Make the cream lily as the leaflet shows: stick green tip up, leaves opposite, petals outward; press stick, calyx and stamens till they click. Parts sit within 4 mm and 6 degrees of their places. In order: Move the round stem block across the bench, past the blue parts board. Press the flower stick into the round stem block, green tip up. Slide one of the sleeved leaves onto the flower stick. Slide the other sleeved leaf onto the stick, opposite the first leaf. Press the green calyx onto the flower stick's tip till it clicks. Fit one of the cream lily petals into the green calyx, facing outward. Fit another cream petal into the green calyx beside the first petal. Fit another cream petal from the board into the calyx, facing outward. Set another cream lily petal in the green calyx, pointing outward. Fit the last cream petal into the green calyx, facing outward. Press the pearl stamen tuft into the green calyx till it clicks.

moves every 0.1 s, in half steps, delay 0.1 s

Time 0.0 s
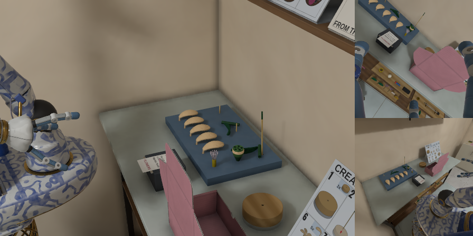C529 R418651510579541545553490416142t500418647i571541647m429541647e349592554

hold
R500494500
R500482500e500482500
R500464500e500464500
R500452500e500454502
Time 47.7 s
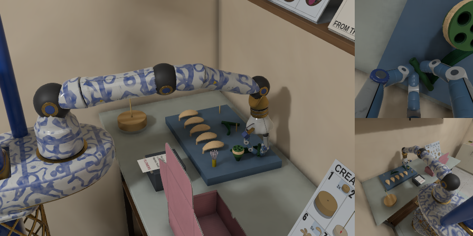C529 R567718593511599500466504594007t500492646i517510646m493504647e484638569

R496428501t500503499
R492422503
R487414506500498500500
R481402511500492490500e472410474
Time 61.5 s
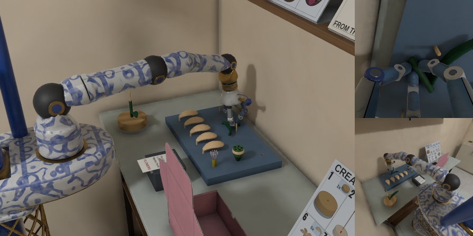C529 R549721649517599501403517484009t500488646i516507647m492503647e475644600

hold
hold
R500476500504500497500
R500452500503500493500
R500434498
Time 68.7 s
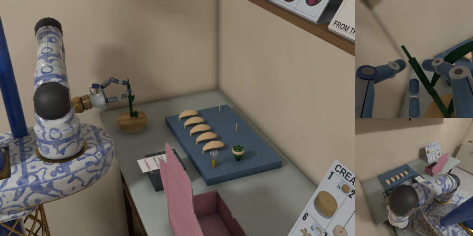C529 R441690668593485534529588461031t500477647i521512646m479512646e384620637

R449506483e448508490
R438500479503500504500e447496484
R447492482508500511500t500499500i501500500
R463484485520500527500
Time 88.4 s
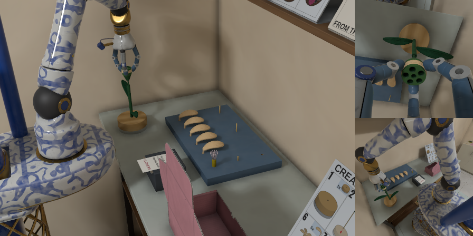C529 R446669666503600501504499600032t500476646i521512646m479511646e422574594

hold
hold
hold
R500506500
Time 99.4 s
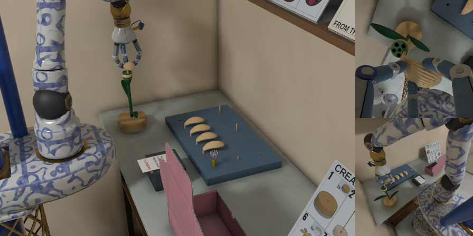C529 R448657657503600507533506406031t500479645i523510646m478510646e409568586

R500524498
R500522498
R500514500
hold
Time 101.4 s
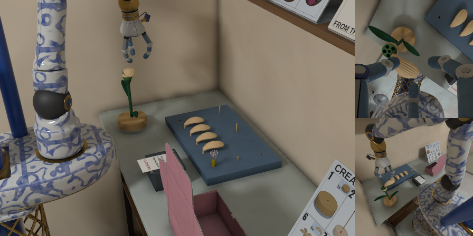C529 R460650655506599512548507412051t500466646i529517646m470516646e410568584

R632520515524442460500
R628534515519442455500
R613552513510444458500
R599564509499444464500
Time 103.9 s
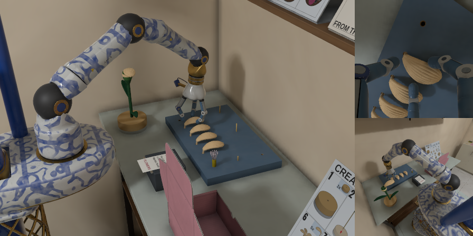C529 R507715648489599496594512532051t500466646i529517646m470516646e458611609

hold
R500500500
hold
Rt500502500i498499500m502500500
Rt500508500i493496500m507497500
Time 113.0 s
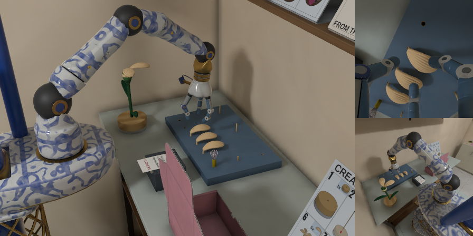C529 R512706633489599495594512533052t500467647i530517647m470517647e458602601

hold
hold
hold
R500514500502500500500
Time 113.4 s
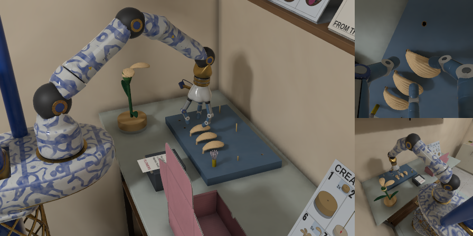C529 R512709633489599495594512533052t500467647i530517647m470517647e459604602

R500532500504500499500
R500536500
R500530500
R500518500
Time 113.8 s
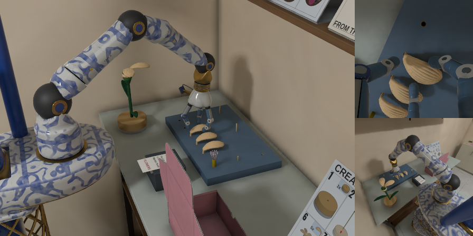C529 R512714633489599496594511533052t500467647i530517647m470517647e461606602

hold
R500500500
hold
Rt500504500i498499500m503498500
Rt500506500i493496500m505497500
Rt500506500i494497500
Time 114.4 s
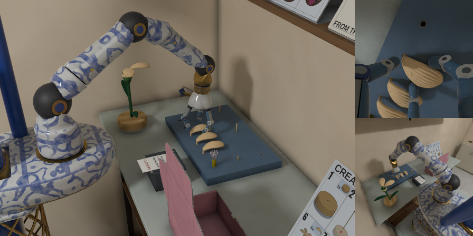C529 R512717633490599497594511533051t500467647i529517647m471517647e461608602

Rt500506500i496497500m505497500
Ri496498500m505497500
Rt500504499i496497499m505497499
R500496500t500505498i493496497m507496497
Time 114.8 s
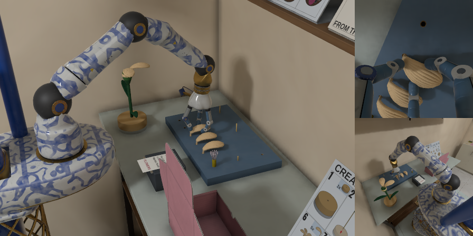C529 R512717633490599497594511533037t500475647i524514647m476514647e461608602

R502478500t500499500i497499500m503499500
R502458500t500498501m503500500
R502444502
R498438502i496500499m504500499
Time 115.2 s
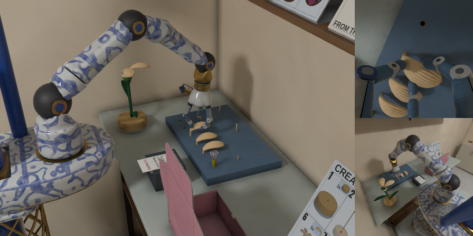C529 R512712633490599497594511533034t500476646i523512647m477512647e460605601

R493424505500498502500
R487410510502494500500i495500499m505500499
R495400519508484489500
R504396528515474478500i495499499
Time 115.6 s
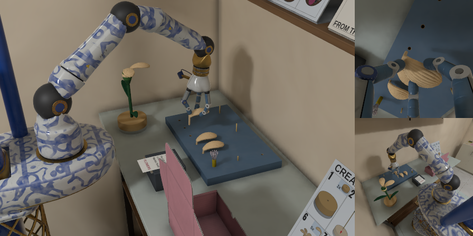C529 R511696634490599497593510535035t500476647i523513647m477512647e456597599

R512392537521470464500i494499498m506499498
R515390544524470458500
R510386551526470456500i494499498
R500386555524472458500i494499498m507499498
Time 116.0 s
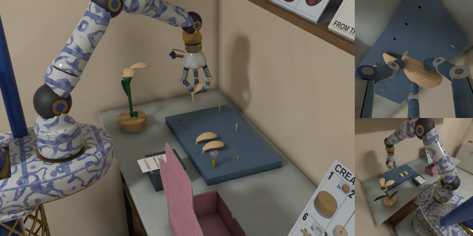C529 R513677641509599509586488550035t500476647i523513647m477513647e444583592

R482392555519472463500i493499498
R462402558514472470500
R439422562507472481500
R420442561501472492500i492499498m508498498
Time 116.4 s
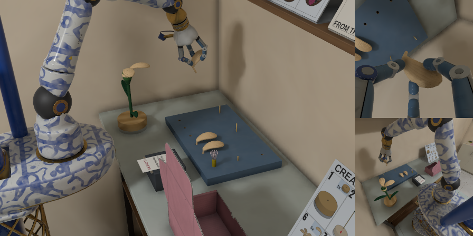C529 R510651654533589530563455564034t500476647i523512647m477513647e430573585

R401460555492470501500m508498497
R390474549483470511500
R381486540474470518500m509499497
R377496533467470521500i491498497
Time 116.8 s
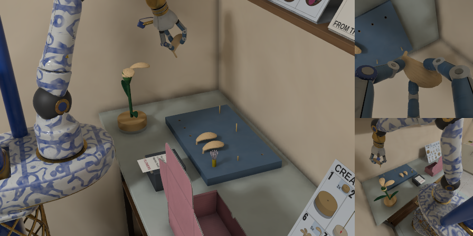C529 R490641666528590532547458577034t500476647i523513647m478512647e423570584

R374502523459470524500
R375506519457472525500m509499497
R390508519463480522500i490499497
R408510520470490517500
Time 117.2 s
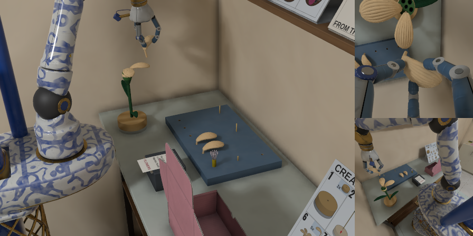C529 R463641670509599511534487593034t500476647i523512647m478512647e422573592

R436524518481496509500
R466540513i489498497m510499497
R487548506498500502500i489498496
R496544503
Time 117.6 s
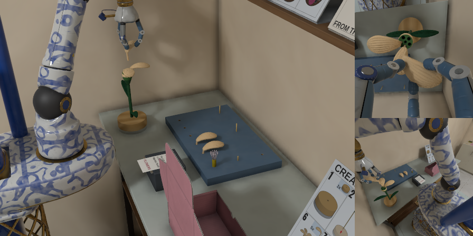C529 R449645674503600497530502595034t500476647i523512647m478512647e421577599

R500528500
Ri489499496m511499496
R500500498
hold
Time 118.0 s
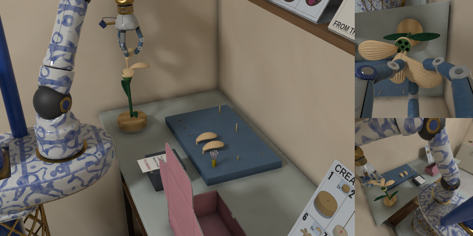C529 R449653674502600497530503595034t500476647i522512647m478512647e422578600

Ri488499496
R500500500m512499496
R500506502500498502500
R501514504499498504500
R501516504499498504500
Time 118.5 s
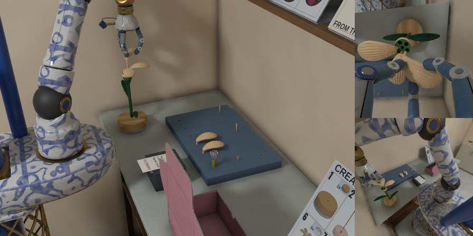C529 R448654674501600497529503596034t500476647i522512647m478512647e422578601

R500516502i487499496m513499496
R500516498
R500516498
R500518500
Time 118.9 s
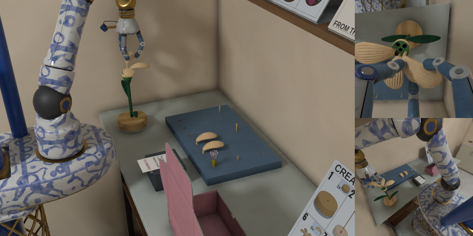C529 R448657675500600496528504596034t500476647i522512647m478512647e423579602

R500522500
R500524498m514499496
R502522498i486499496
R502512500
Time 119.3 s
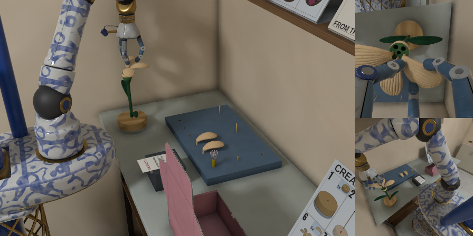C529 R448662675500600496528504596034t500476647i522512647m478513647e424579603

R500504500i486498495
hold
Rm515498495
Rt500498499i488499495m513500495
R500500498t500492500i493502496m507503496
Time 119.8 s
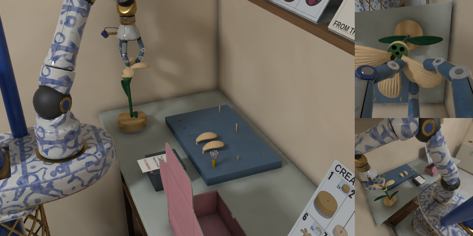C529 R449663675500600496528504596034t500476647i522513647m478513647e424580603

R499500496t500491500i496504496m505504496
R499500496i497504497m503504497
R499500496i498503498m502503498
R499496496i499502499m501501499
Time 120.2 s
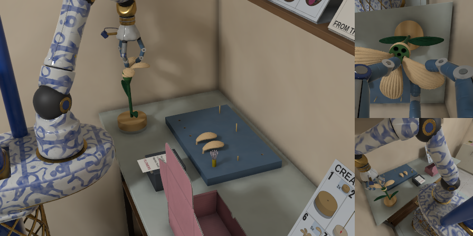C529 R448663674500600496528504596043t500467647i523516645m477517645e424579603

R500490498i500502500m500501500
R500480498i501501501m500501500
R500468500i502501501m499501501
R506450499i502500501m498500501
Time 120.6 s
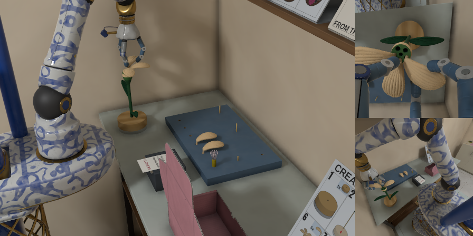C529 R448661674500600496528504596047t500466647i524518645m476519645e424579602

R518440497i504499501m496498501
R553454486508510499500m496498501
R589478474515520494500i503499501m496499501
R615498471526526486500
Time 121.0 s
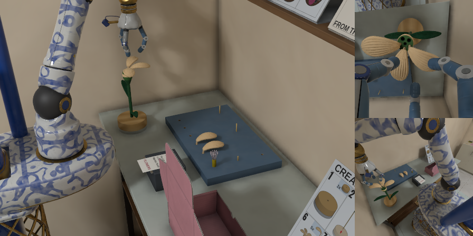C529 R453651673500600498531502595050t500466647i528518646m473517646e424577599

R624512475535530479500
R624520475541530476500
R623526467539530474500
R615536456533532477500
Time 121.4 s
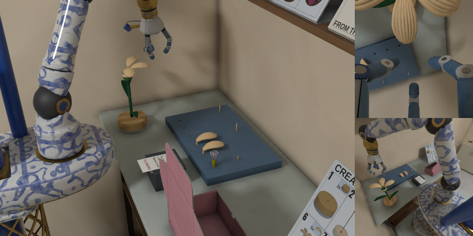C529 R479652668514597520547476585052t500466647i529517647m471517647e426574590

R603546448525532480500
R594554437517530489500
R584560427508530497500
R572568416497532509500
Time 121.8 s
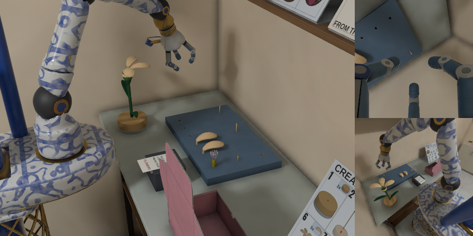C529 R501661658531589532560455567052t500466647i529517647m471517647e430573585

R559572410489532518500
R548576404480530529500e556536520
R537578399477530536500
R526580403474530542500
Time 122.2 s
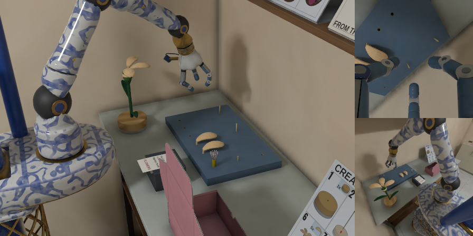C529 R515676639525595519578468554052t500466647i529517647m471517647e440579587

R515582411472530545500
R504592433478526540500
R495598454482520531500
R494586477491512518500
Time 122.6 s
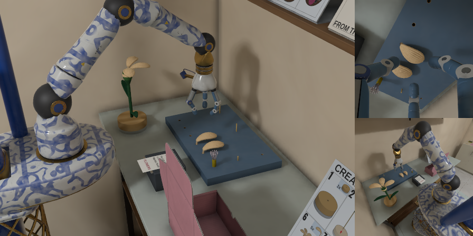C529 R518692622501600501592499540052t500466647i529517647m471517647e455592591

R497568492
R498538500
hold
hold
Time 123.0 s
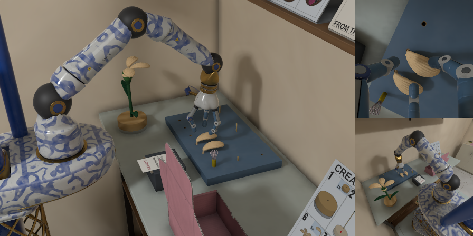C529 R517709617489599495594512533052t500466647i529517647m471517647e462602594

hold
hold
R500516500
R500532500500500502500
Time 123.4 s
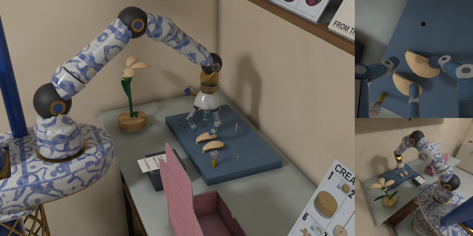C529 R517709617490599495594511533052t500466647i529517647m471517647e462601594

R500536500
R500532500
R500518500
hold
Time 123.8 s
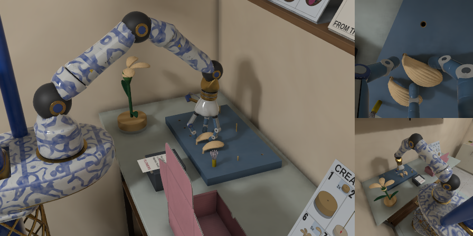C529 R517716617489599495594512533052t500466647i529517647m471517647e465605595

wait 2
R500500498t500505500i496497500m505497500
Rm508495500
Rt500505500i496497500m504497500
Rt500505500i496498500m504497500
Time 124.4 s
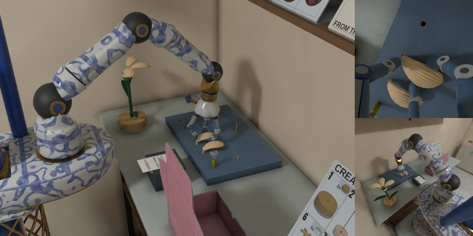C529 R517717617489599495594512533044t500470647i527515647m474515647e465606595

Rt500504500i496498500m503498500
Rt500502499i498499499m503499499
Rt500504498i494497497m507497497
Ri493497497m507497497
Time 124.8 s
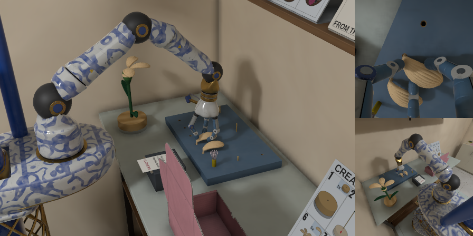C529 R517717617489599495594512533036t500475647i524513647m477513647e465606595

R500488500t500504499i493497498m507497498
R502466502
R502446502m507498498
R500440502i493498498
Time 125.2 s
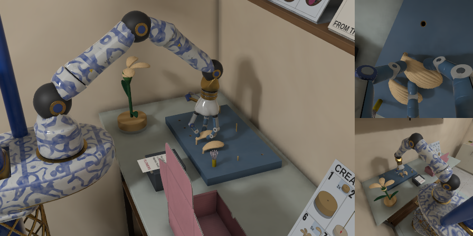C529 R518714617489599495594512533031t500479645i523511646m478510646e464604594

R495430505502496500500
R489412510502488500500
R492398515507474491500
R504392524513454478500
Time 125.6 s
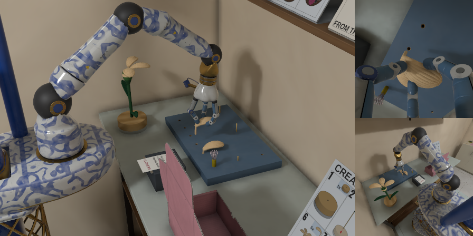C529 R517698618490599496592511537031t500480645i523511646m478510646e459596592

R513390534517442463500
R519388544519438453500
R514386553520438446500
R505384560518440443500
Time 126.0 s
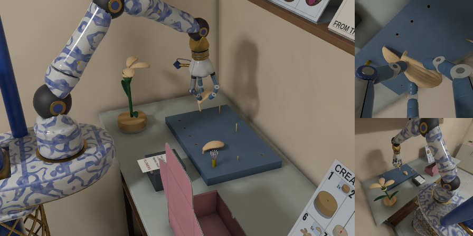C529 R518678624509599505576490564031t500479645i523511646m478510646e446581585

R486388567512442446500
R465396574509444450500
R445414577504444457500
R427434578499444466500
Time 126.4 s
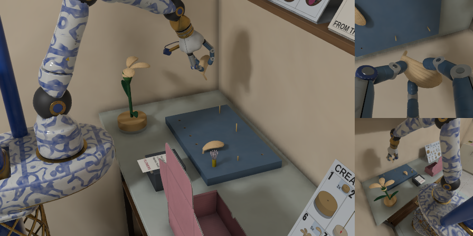C529 R517651640542586529525458587031t500479645i523511646m478510646e429571577

R410452576490444475500
R398468572483446484500
R386482564475446496500
R379490555468444503500
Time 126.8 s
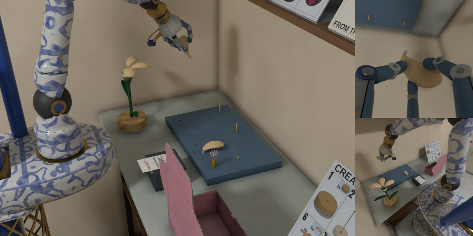C529 R498640656544579542481463591031t500479645i523511646m478510646e418567573

R373498545461444508500
R370504536453442513500
R369510528448440518500
R371512519446440518500
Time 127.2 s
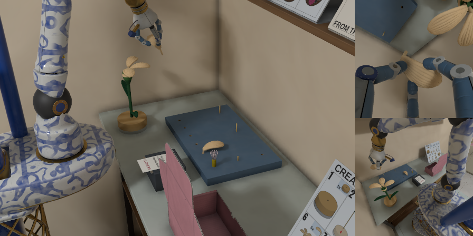C529 R471640666526591532446487583031t500479645i523511646m478510646e416567576

R379510516450450518500
R392508518458466516500
R418516520470482513500
R448532518485492508500
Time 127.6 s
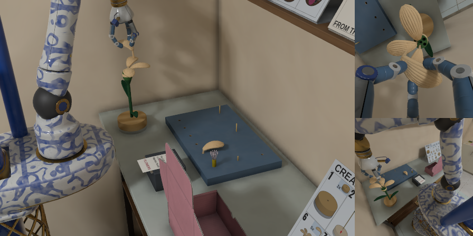C529 R446642669510599505421505561031t500479645i523511646m478510646e420571588

R474544512
R491548505
R500538502
R502520500
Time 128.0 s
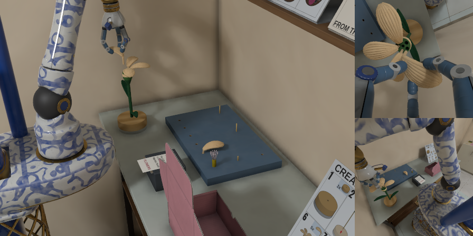C529 R438649672507600498418506557031t500479645i523511646m478510646e422574594

hold
hold
hold
R498506502496500499500
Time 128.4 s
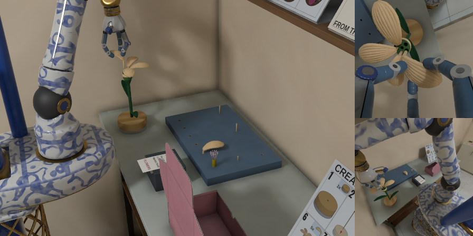C529 R438653672506600498418506557031t500479645i523511646m478510646e422574594

R497512505493498497500
R499516504495496497500
R498516502498498498500
R500516500
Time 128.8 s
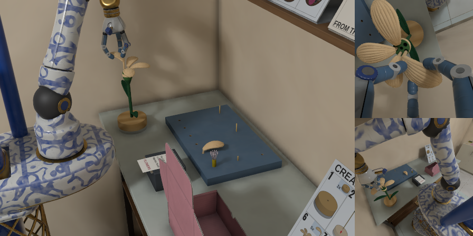C529 R438655673508600495418509556031t500479645i523511646m478510646e423576597

R500518500
R500520498
R500522498
R500522498
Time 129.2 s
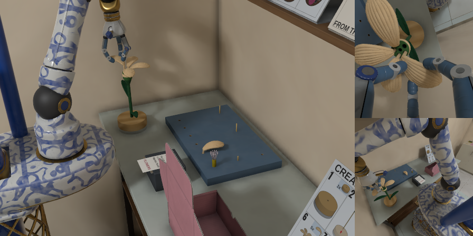C529 R438659673508600495418509556031t500479645i523511646m478510646e423576598

R500520500
R500512500
hold
hold
